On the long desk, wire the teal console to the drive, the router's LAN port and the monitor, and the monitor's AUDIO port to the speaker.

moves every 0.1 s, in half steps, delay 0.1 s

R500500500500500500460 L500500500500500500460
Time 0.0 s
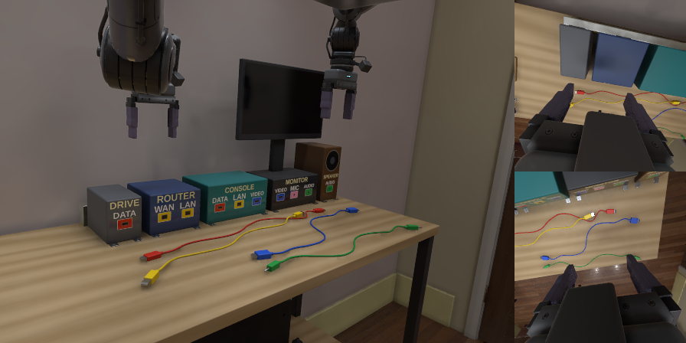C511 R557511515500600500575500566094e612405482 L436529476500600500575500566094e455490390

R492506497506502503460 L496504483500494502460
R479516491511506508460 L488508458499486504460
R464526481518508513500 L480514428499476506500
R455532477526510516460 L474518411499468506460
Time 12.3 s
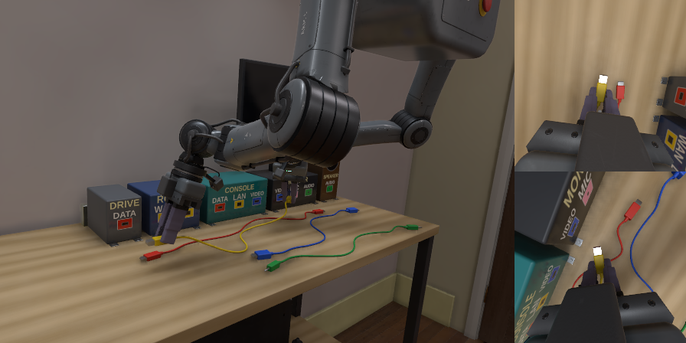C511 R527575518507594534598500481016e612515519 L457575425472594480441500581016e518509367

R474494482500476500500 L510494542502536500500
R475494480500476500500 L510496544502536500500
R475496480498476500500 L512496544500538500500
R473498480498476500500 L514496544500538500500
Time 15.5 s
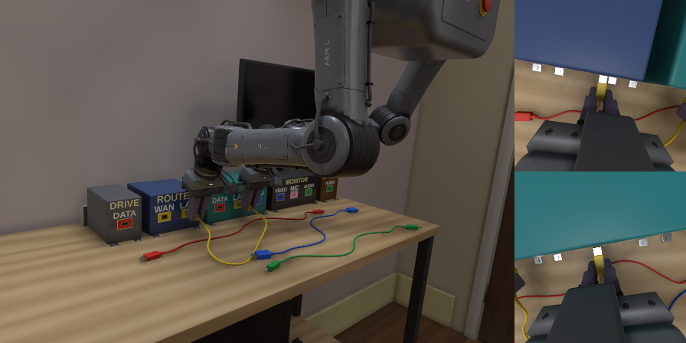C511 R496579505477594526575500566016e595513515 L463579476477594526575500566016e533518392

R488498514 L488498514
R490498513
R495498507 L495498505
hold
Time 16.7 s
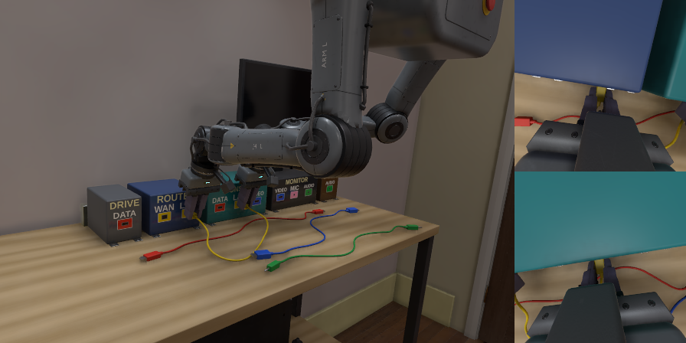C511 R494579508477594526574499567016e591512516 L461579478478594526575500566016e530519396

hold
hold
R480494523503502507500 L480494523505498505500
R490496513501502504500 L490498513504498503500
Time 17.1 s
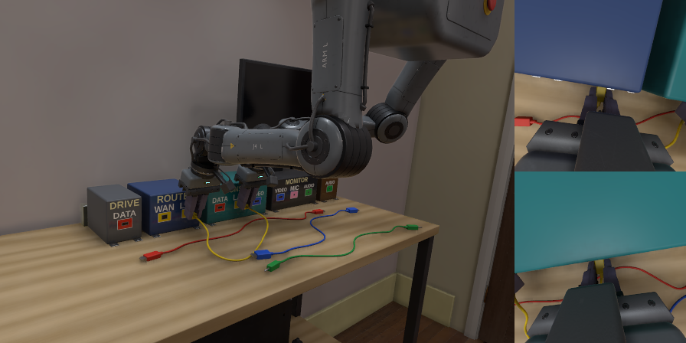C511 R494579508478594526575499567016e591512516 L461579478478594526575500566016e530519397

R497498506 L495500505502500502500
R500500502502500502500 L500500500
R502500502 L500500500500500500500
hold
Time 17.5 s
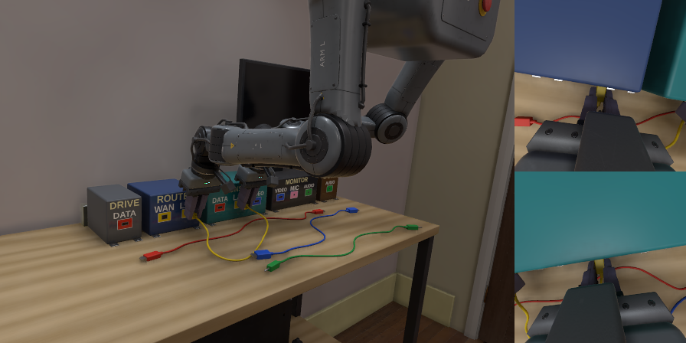C511 R494579508477594526575500567016e592512516 L461579478477594526575500566016e531519395

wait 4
L500500498
hold
hold
R502500500500502500513 L502500498500498500513
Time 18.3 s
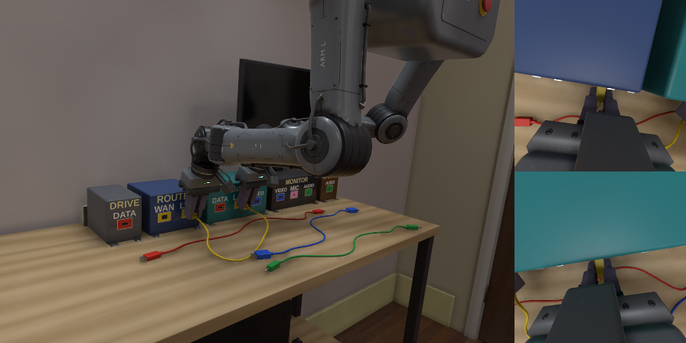C511 R494579508477594526574500567016e593512516 L461579478477594526575500566016e531519395

hold
L501500496500500500500
hold
L502500498
hold
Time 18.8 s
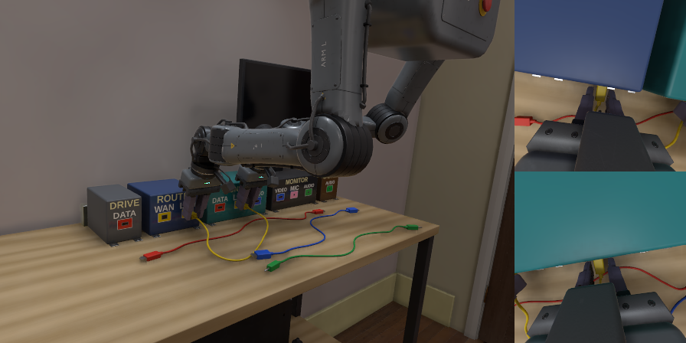C511 R494579508477594526575500566029e593512516 L461579478477594526575500566029e531518395

R502490498500502500500 L500490498500498500500
R507472497500506500500 L503474494500494500500
R511466495500516500500 L503468490500486500500
R514474498500526500500 L502474488500476500500
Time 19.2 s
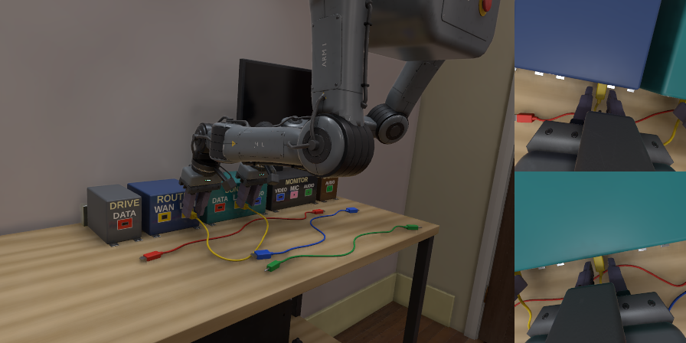C511 R495576507477594527576500565029e594513516 L462576477477594525574500568029e532518394

R516482498500532498500 L502482484500468500500
R522486501500536498500 L503486480500466500500
R526488502500536500500 L501488476500466500500
R531492507500536500500 L502492474500466500500
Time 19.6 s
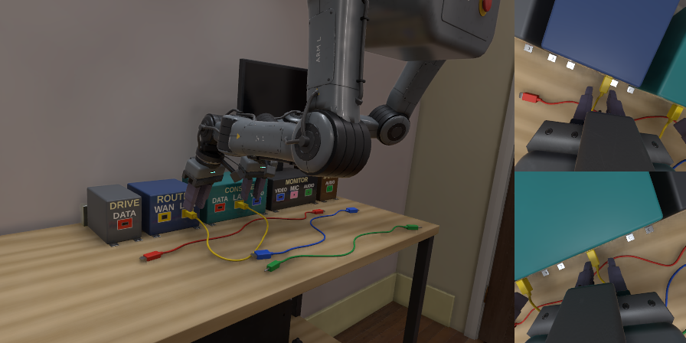C511 R499572507485594531589500545029e594513514 L462572474472594520557500582029e528517388

R535494509500536500500 L500494472500466500500
R539496512500536500500 L496494469498466500500
R544498514500536500500 L495496467498466500500
R548500519500536500500 L493498467500466500500
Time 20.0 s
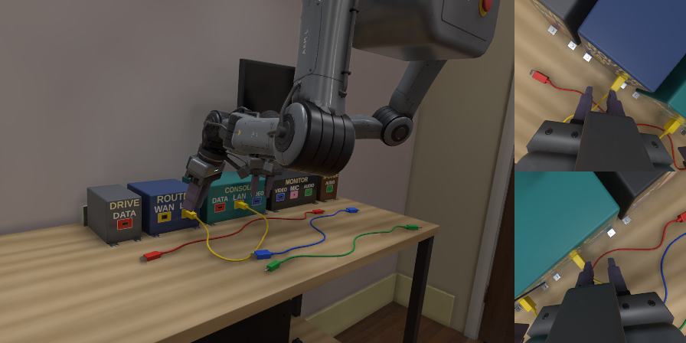C511 R506570509494594534598500519029e597514515 L462570468468594511534500594029e519515381

R551502524500536500500 L493502465500466500500
R553502526500536500500 L491504462500466500500
R554504530500536498500 L487504462500464500500
R556506532500536498500 L488506460500466500500
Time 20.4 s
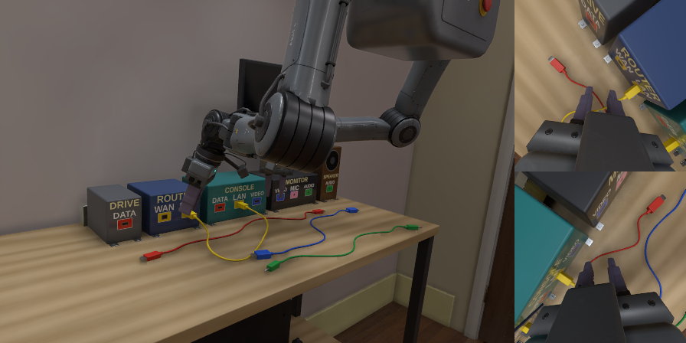C511 R518570514503594534600500491029e604515517 L460570460466594503508500600029e513512377

R558508535500536500500 L484506459500466500500
R559510537500536500500 L484508459498466500500
R559510537500536500500 L484512459498466500500
R557512539500536500500 L481512461500466500500
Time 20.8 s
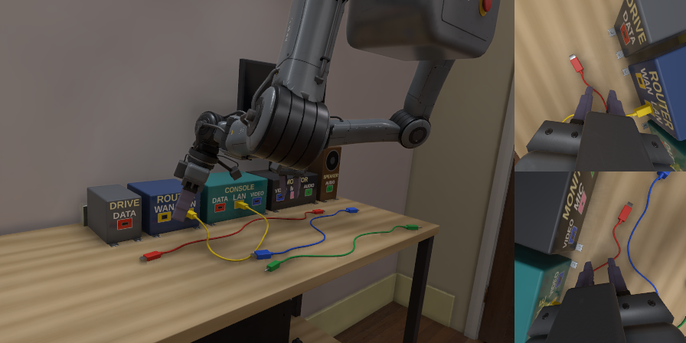C511 R530572521512594532593500464029e612515519 L457572451466594493481500598029e510511375

R555514538500536500500 L481512463500466500500
R553514538500536500500 L483514463500464500500
R549516535500536498500 L481516467500464500500
R546518533500536498500 L484518471498466500500
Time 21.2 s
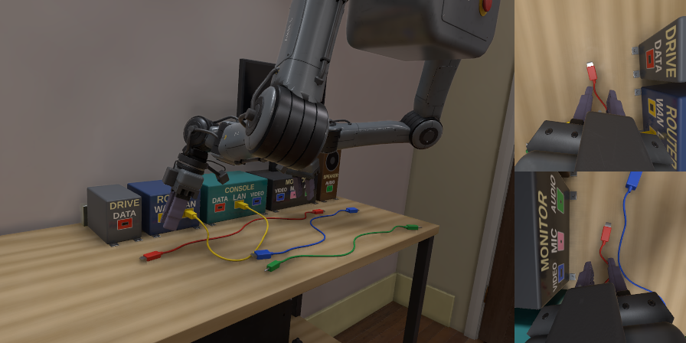C511 R543575530520594527580500440029e621515519 L453575442469594485456500590029e510511375

R538518530502536500500 L485518476498468500500
R529518522502534500500 L489516480500470500500
R522518515500528500500 L494518485500474500500
R515520508500520500500 L495520491500480500500
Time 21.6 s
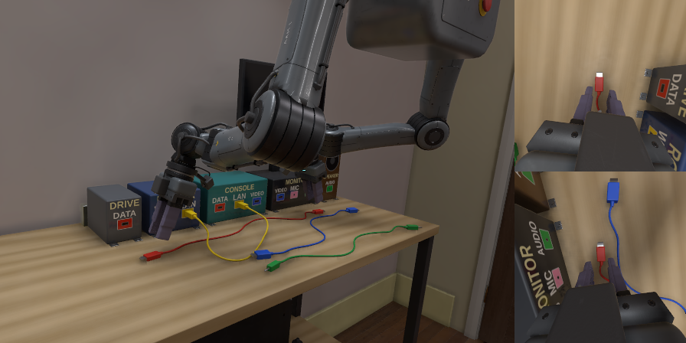C511 R551579536527594521560500420029e624516517 L450579437474594477435500576029e510513379

R509516505500512500500 L497516495500488500500
L500508498
hold
R498500500500500500500
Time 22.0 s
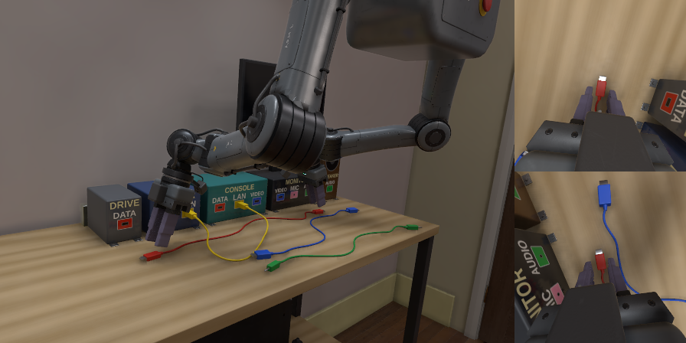C511 R554582538529594518551500414029e624516515 L450582435477594475427500569029e511514381

hold
hold
hold
R498500500 L498498502
hold
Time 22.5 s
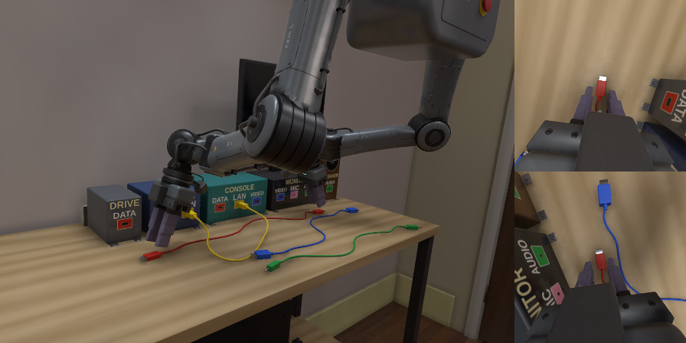C511 R553582538529594518551500414029e624516515 L450582435477594475428500569029e511514381

R498500500
hold
hold
R500512498500498500500 L496512499500498500500
R502524498 L496524497500496500500
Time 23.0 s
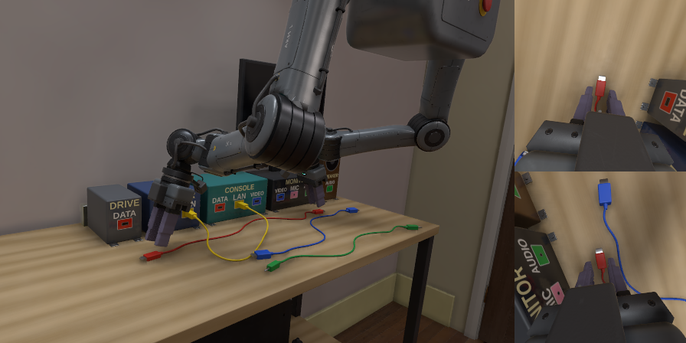C511 R553582538529594518552500414029e624516515 L449582436477594475427500569029e510514381

R502526498 L500526500
R500522500 L500522500
R500518500 L498518500
R500512500 L500514500
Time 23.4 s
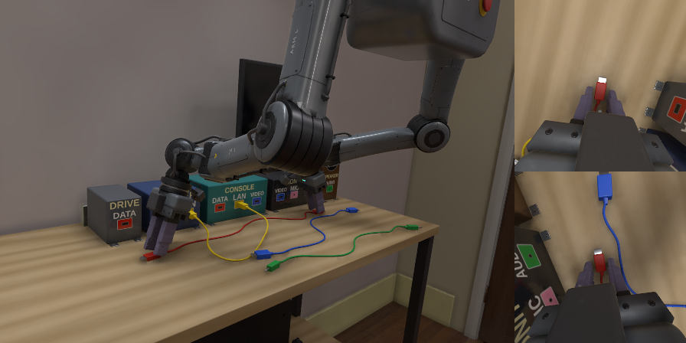C511 R553587537529594518552500415029e623517513 L449587435477594474426501568029e514516385

R502506500 L502508498
R500502500 L500502500
L500500500
hold
R500500500500500500471 L500500500500500500471
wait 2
